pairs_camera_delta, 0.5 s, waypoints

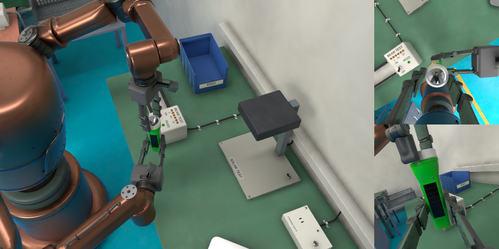R -108 56 1271, 10 -74 66, 99 6 -8, 35. L -113 -17 1186, 2 61 79, -45 71 -53, 52. Camera 1950, -3 -61 -79

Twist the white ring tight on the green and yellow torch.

R: position x=+0 y=+0 z=+0 rotation rx=+0.0 ry=-0.7 rz=-1.3 grip=-35 | L: position x=+0 y=+0 z=+0 rotation rx=-0.1 ry=+0.9 rz=+1.2 grip=+28
